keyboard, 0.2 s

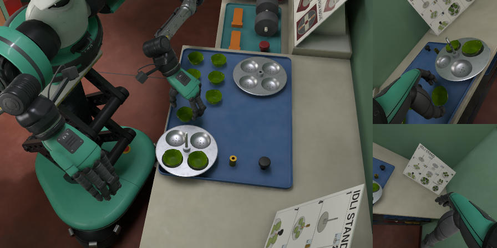R -200 754 455, 0 100 0, 85 0 -53, 96, tips 15 -12 123, 21 106 124, 4 106 125, -13 107 122, -28 104 102. L -15 1021 840, -1 100 -1, -84 0 54, 64, tips 15 -7 124, 24 -86 126, 7 -86 125, -10 -41 66, -22 -39 59. Base. Camera 1073, -1 79 61, 100 1 0

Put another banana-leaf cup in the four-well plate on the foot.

L> f11 w1
